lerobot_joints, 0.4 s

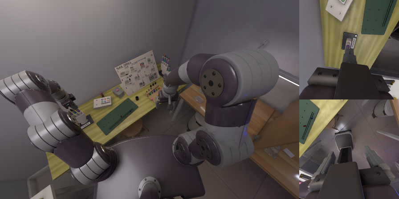R joints -9 -7 27 123 0 37 9, 315 -150 1115, 0 0 -100, 0 -100 0, 94. L joints 35 39 19 81 0 39 -94, 443 456 1013, 4 3 -100, -86 -51 -4, 1. Torso joints 816. Base. Camera 9 -10 1678, 54 -7 -84, -14 -99 0
{"right_j1.pos": -8.7, "right_j2.pos": -7.1, "right_j3.pos": 27.2, "right_j4.pos": 122.7, "right_j5.pos": 0.0, "right_j6.pos": 37.2, "right_j7.pos": 8.6, "right_grip.pos": 100, "left_j1.pos": 34.9, "left_j2.pos": 39.3, "left_j3.pos": 18.7, "left_j4.pos": 80.9, "left_j5.pos": -0.1, "left_j6.pos": 38.6, "left_j7.pos": -94.4, "left_grip.pos": 1, "t1.pos": 815.5, "forward.pos": 0.0, "left.pos": 0.0, "turn_left.pos": 0.0}

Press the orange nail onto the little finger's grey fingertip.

{"right_j1.pos": -8.6, "right_j2.pos": -7.2, "right_j3.pos": 27.2, "right_j4.pos": 122.7, "right_j5.pos": 0.0, "right_j6.pos": 37.3, "right_j7.pos": 8.6, "right_grip.pos": 100, "left_j1.pos": 34.9, "left_j2.pos": 38.8, "left_j3.pos": 18.7, "left_j4.pos": 81.3, "left_j5.pos": -0.1, "left_j6.pos": 38.7, "left_j7.pos": -94.4, "left_grip.pos": 13, "t1.pos": 815.2, "forward.pos": 0.0, "left.pos": 0.0, "turn_left.pos": 0.0}
